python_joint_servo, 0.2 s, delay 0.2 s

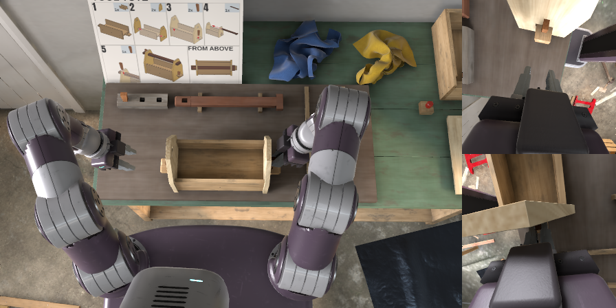R joints 12 38 36 97 -132 -31 33, 363 -167 910, -12 42 -90, 99 0 -14, 11. L joints 24 28 47 93 47 30 -159, 356 233 922, -1 -41 -91, -100 0 1, 34. Torso joints 816. Base. Camera -7 -58 2192, 29 1 -96, 1 -100 -1
right.servo_j([0.214, 0.659, 0.635, 1.693, -2.296, -0.540, 0.576])
right.gripper.move(0.011)
left.servo_j([0.427, 0.492, 0.822, 1.630, 0.812, 0.531, -2.775])
left.gripper.move(0.034)
torso.move(0.816)
base.move(0.000, 0.000, 0.000)

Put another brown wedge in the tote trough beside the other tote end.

right.servo_j([0.236, 0.544, 0.841, 1.665, -2.002, -0.462, 0.222])
right.gripper.move(0.000)
